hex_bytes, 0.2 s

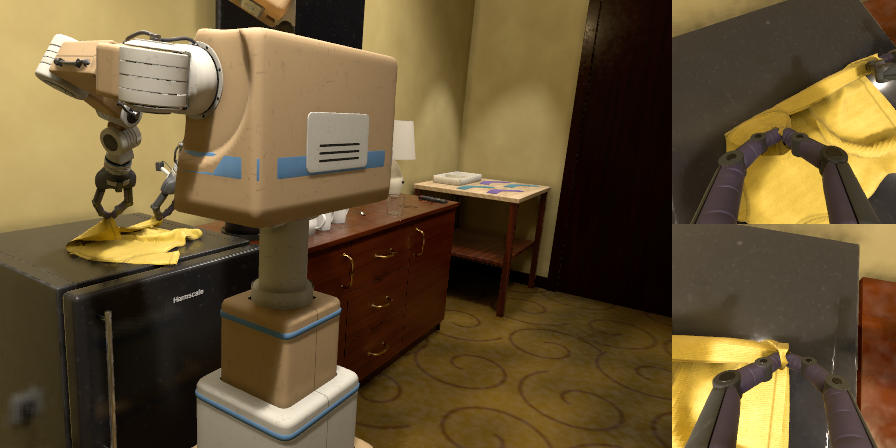R -493 336 1489, -48 85 24, 44 0 90, 0, tips 0 -8 144, 0 7 144. L -556 296 1302, -30 85 42, 82 0 58, 0, tips 0 4 146, 0 -9 147. Base. Camera 1232, 1 22 98, 100 -5 0

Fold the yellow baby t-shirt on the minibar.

7B87F37ED8047C580DFFF8008008008008008007558667F87F8789819FFF800800800800800800800800800
